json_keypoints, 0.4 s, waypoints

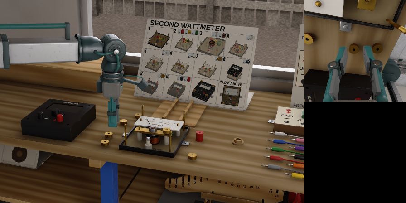R 720 439 62, 0 0 -100, 14 -99 0, 30. Base. Camera 1167 -916 702, -22 90 -38, 97 24 1
{"arm": {"points": [720.5, 439.1, 182.2, 717.0, 463.4, 62.1, 723.8, 414.2, 62.2]}, "base": [0.0, 0.0, 0.000]}

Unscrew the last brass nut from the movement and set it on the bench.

{"arm": {"points": [799.7, 432.0, 216.9, 817.8, 448.9, 96.9, 781.1, 415.1, 96.9]}, "base": [0.0, -0.7, 0.000]}
